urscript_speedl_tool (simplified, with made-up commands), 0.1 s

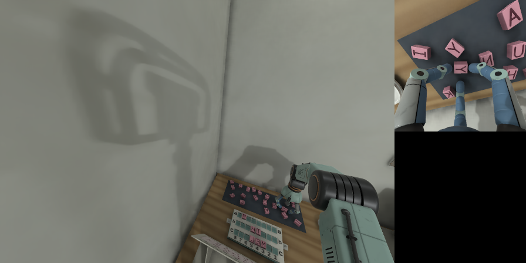R 509 720 490, 0 100 -1, -24 1 97, 38, tips 0 -27 146, 24 14 147, -23 14 147. Base. Camera 742, 0 44 90, 100 0 0

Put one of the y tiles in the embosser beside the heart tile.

speedl(in_tool([0.000, 0.000, 0.000, 0.00, 0.00, 0.00]), a=5)
rq_move(189)
set_thumb([0.000, 0.019, 0.005])
set_index([-0.021, -0.015, 0.000])
set_middle([0.016, -0.014, 0.002])
set_base([0.000, 0.000, 0.00])
